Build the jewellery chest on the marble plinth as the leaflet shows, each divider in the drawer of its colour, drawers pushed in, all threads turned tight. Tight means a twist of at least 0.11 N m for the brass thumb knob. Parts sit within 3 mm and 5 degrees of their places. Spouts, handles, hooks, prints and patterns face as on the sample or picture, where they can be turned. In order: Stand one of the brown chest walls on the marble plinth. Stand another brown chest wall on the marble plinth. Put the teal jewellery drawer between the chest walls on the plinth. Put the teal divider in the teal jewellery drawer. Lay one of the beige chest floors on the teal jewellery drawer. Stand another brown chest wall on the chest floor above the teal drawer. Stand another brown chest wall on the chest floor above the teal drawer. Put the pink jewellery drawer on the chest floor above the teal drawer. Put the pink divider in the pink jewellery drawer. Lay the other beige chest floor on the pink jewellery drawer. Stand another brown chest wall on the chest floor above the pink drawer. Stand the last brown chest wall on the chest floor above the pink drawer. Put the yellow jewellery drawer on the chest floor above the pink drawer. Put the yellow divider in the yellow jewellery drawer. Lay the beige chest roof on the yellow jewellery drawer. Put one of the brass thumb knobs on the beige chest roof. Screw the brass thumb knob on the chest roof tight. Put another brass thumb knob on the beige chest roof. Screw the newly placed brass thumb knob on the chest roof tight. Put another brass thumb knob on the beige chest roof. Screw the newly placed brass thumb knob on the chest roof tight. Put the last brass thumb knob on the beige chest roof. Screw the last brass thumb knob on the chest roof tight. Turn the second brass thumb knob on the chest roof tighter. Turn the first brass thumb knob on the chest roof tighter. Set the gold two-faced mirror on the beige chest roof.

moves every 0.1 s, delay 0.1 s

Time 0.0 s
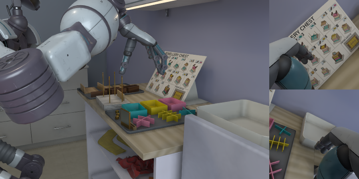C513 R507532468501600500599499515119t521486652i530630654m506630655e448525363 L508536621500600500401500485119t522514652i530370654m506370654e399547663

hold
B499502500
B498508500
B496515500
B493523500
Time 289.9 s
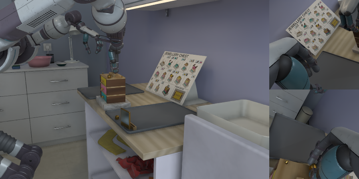C513 R471551589505600503503497600005t519546652i534573654m508570654e457453458 L432530650506600499400506508028t522466653i534417655m509418654e307519700

R498499501501522499500e478461520
R498499501500522499500e484472516
R498499501500522499500e494489509
R498500502500526499500e507510501
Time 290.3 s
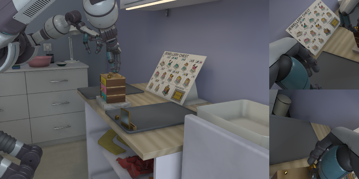C513 R471551589505600503529496595005t520546652i534573654m509570654e451443463 L432529650506600500400506508028t522466653i534417655m509418654e307518700

R499499502500531499500e517526499
R499499502500535499500t508519493e515520509
R499499503500541499500
R499499503499548499500e496485549
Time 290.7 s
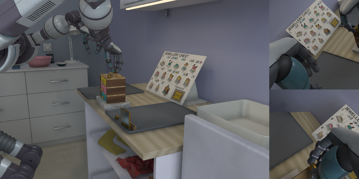C513 R471551589505600501565496576005t520546652i534573654m509570654e455449464 L433529649506600500400506508028t522466653i534417655m509418654e307519700

R500499504499552499500
R500499504499553498500e504505557
R501499503499553498500t508520493m500493497e521538548
R502499503498554499500e526551546
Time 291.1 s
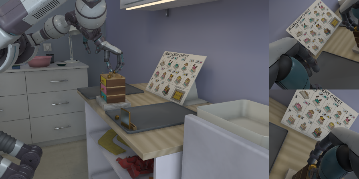C513 R470551590504600498599496516005t520546653i534573654m509570654e455447483 L432529650506600500400506508028t522466653i534417655m509418654e307518700

R502499502498551500500
R501500502498544500500t510521492
R501500502498534500500
R501500501498523500500t511520493i498492497
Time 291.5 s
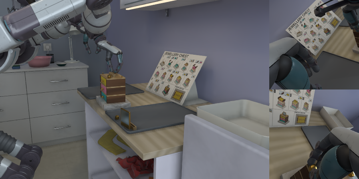C513 R471551591501600497586497449006t519545653i534571653m509572654e462461499 L432530650506600500400506508028t522466653i534417655m509418654e307518700

R501500500498514500500t508520493m499488495
R500500499t503520493i498492497m499487494
R499500499499502500500
Rt497519493m499487494
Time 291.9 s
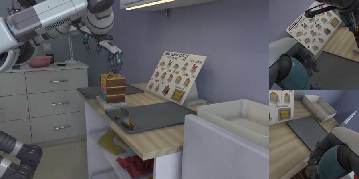C513 R471551591500600495572496430003t529548652i533569653m509573655e462464505 L433530650506600500400506508028t522466653i534417655m509418654e307518700

hold
Rt497511496i499496498m499492496
R498499499t500502500i500499500m500498500
Rt500499500i500501500m500501500
R499498498
R499498499t500500499i500501499m500500499
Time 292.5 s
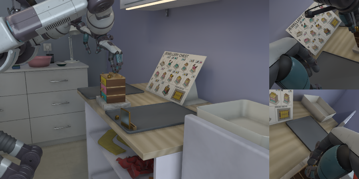C513 R471551591500600495571496430005t530547653i534570653m509574655e461463506 L432530650506600500400506508028t522466653i534417655m509418654e307518700

R499496499t500500499i500501500m500501500
R499494500t499497500i500504500m500504500e497494499
R499489499t495491501i500508501m500506500
R500486498500498500500t493491501i500508501m500504500
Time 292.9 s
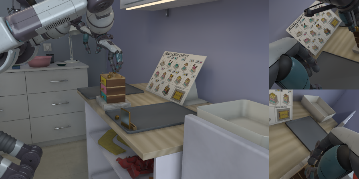C513 R471549591500600495571496430010t530545652i534573653m509576655e461462505 L432530650506600500400506508028t522466653i534417655m509418654e307519700

R501484492500494500500t494494500
R502485485500488500500t496498500i500501501
R503484477501481500500
R503487470501475501500e500487445
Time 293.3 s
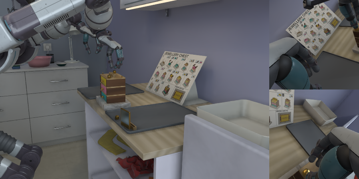C513 R471543587501600495579496439024t523536653i534580655m509580655e460457495 L432530650506600499401506508028t522466653i534417655m509418654e307519700

R504492461501469501500t499500500
R505498456501465501500
R506500454501463501500e497509410
R506501454501463501500e491514407
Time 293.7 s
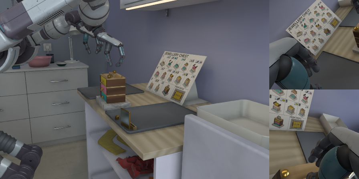C513 R473540574502600496596497473024t522536653i534580655m509580655e461456473 L432530650506600499401506508028t522466653i534417655m509418654e307519700

R506501455501463501500e486521405
R506505455501463502500e481530405
R506511455501463502500e476538409
R506521455501463502500e472544415
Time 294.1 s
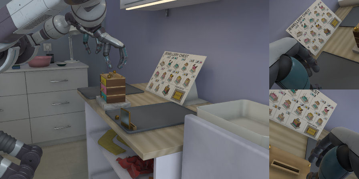C513 R475540556503600497597497526024t522536653i534580655m509580655e456464436 L432529650506600499401506508028t522466653i534417655m509418654e307519700

R506529456502463502500e468546422
R506535457502465502500
R505539460501468502500
R505542464501470502500
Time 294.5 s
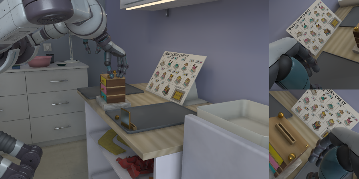C513 R478550538503600499571498570024t521536653i534580655m509580655e444481405 L432529650506600499401506508028t522466653i534417655m509418654e307519700

R505542467501472502500e479530471
R506540467500473501500
R505539468500473501500
R504538469500474501500
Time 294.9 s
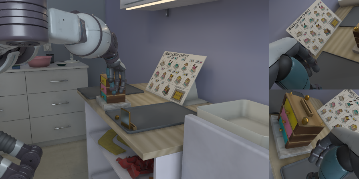C513 R480567524502600500537499593024t521536653i534580655m509580655e435494392 L432530650506600499401506508028t522466653i534417655m509418654e307519700

R504537470500475501500
R504530474500478501500
R503523481500483501500e500512499
R501513490499491500500
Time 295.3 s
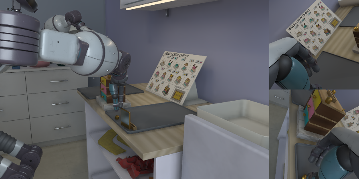C513 R481581512501600501503499600024t521536653i534580655m509580655e431505387 L432530650506600500401506508028t522466653i534417655m509418654e307519700

R500505496499496500500
hold
hold
hold
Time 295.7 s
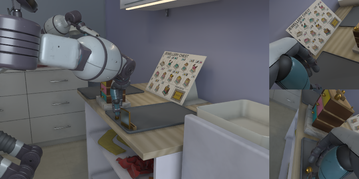C513 R481585509501600501494499600024t521536653i534580655m509580655e431506387 L432530650506600500401506508028t522466653i534417655m509418654e307519700

R500502500
R500504501
R500506501500501500500
R500506500
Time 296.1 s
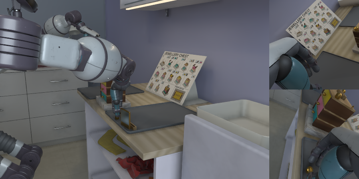C513 R481586509501600500495500600024t521536653i534580655m509580655e431507387 L432530650506600500400506508028t522466653i534417655m509418654e307519700

R500506500
R500506500
R500506500
R500506500
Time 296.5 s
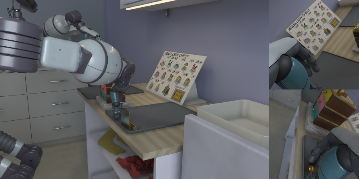C513 R481588509501600500495500600024t521536653i534580655m509580655e432508387 L432530650506600500400506508028t522466653i534417655m509418654e307519700

R500505500
R500503500
hold
hold
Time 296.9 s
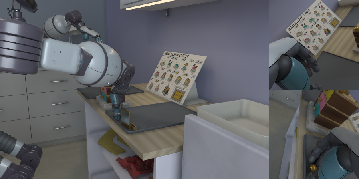C513 R481590509501600500495500600024t521536653i534580655m509580655e432509388 L432530650506600500400506508028t522466653i534417655m509418654e307519700

Rt500503500i500497500m500496500
Rt500505500i500494500m500494500
Ri500494500m500494500
Rt500504500i500494500m500494500
Rt500504500
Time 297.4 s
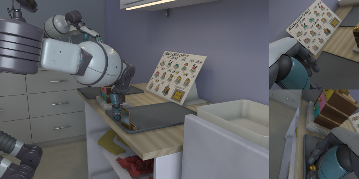C513 R481590509501600501495500600013t522540653i534574655m509574655e432509388 L432530650506600500400506508028t522466653i534417655m509418654e307519700

Rt500501499i499498499m500499499
Rt501507498i499496498m500497498
Rt501512496i499494497m499495497
Rt502513496
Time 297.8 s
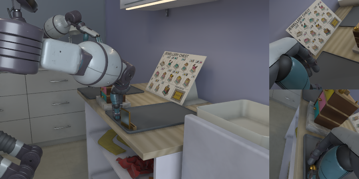C513 R481590509501600501495500600009t521542653i534572654m509571654e432509388 L432530650506600500400506508028t522466653i534417655m509418654e307519700

Ri498493498
Rt502512497i498492498
Rm500496498
Ri498490497
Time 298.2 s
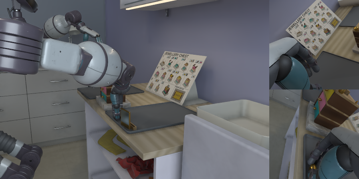C513 R481590509501600501495500600007t521544652i534573655m508570653e432509388 L432530650506600500400506508028t522466653i534417655m509418654e307519700

R500497500t502510497i498491497m500496499
R500490500t502509497i498492497m500497499
R500480502500499500500t502508497m500498499
R500469505500494500500t501508498i499493498e503488503
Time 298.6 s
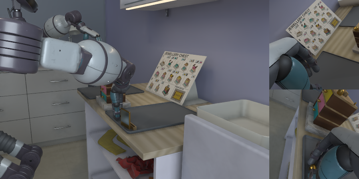C513 R482587509501600501495499600007t521544653i534572655m508569653e432508387 L432530650506600500400506508028t522466653i534417655m509418654e307519700

R501459510500488500500i499494498m500499500e510484510
R502448516500483501500t502510497i499493497m500498499e518482518
R503441521500477501500t502511497m500497499e525481525
R502440526500471501500t502512496i498492497e531481533
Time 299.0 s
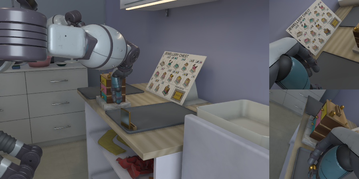C513 R482569514501600501477499597007t521544653i534572654m508569653e435503391 L432529650506600500400506508028t522466653i534417655m509418654e307518700

R503441530500467501500t502513496i498491497m500496498e537479543
R503447532500465501500e540481551
R503455532500465501500e539484555
R502466532500465501500t502513496e536488556
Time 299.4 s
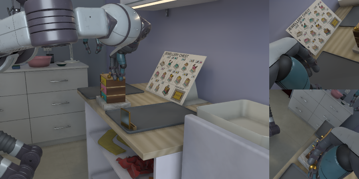C513 R483547525500600501436499577007t521544652i534573654m508569653e448495406 L432530650506600500400506508028t522466653i534417655m509418654e307518700

R502475532500465501500e534491559
R502486532500464501500e531494560
R502494532499465501500e528496562
R502500532499465501500e525499563
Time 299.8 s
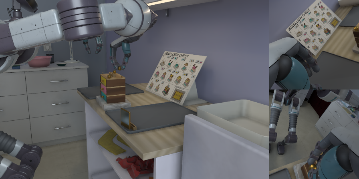C513 R483538538499600502407498538006t521544652i534572654m508569653e462491429 L432529650506600500400506508028t522466653i534417655m509418654e307518700

R502505531499465500500e522503562
R503510532499465500500e518505562
R502513530499467500500e514505558
R501517527499471500500e509497550
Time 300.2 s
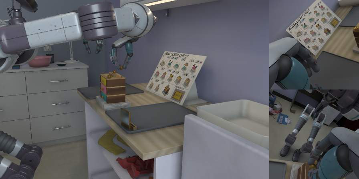C513 R484540550498600500401498490006t521544652i534572654m508569653e470492453 L432530650506600500400506508028t522466653i534417655m509418654e307518700

R501516521500476500500e504491540
R501515515500482500500e501489529
R500512510500488500500e500491520
R500506505500494499500t502511496m500497499
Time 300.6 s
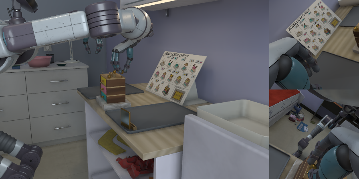C513 R484546558497600499408497460006t521544652i534572654m508569653e473490470 L432530650506600500400506508028t522466653i534417655m509418654e307519700

R500502501
Rt502508498i498493498m500499500
Rt502509498i498492498
Rt502510497m500498499
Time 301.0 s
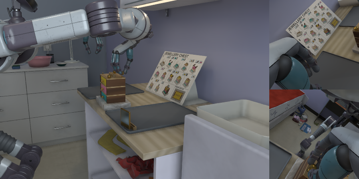C513 R484547559498600499410498457007t521544652i534573655m509570654e473489472 L432530650506600500400506508028t522466653i534417655m509418654e307518700

R500501500500500501500t502509497
R501503499i499492497
R501505499t502508498
R500505500i499493498m500499500
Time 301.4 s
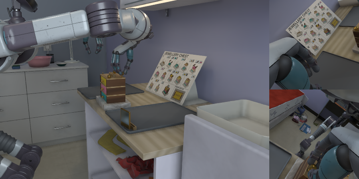C513 R484548559497600499410497457007t521544652i534572655m509569653e473489472 L432530650506600500400506508028t522466653i534417655m509418654e307518700

R499505500
R500506500
R500506500
R500504500t502506498
